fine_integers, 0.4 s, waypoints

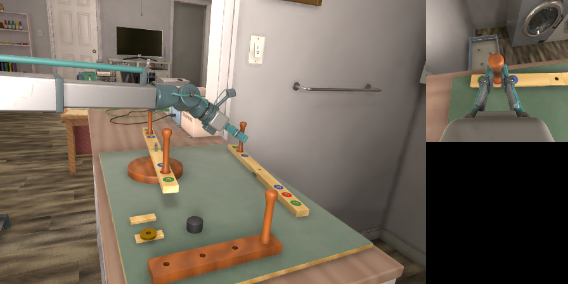R 1093 113 81, 84 -9 -54, -10 -99 0, 12. Camera 623 -685 353, 40 86 -31, 91 -40 7
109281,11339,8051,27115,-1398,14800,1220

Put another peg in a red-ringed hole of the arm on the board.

109333,11301,7978,27061,-1485,14789,3337
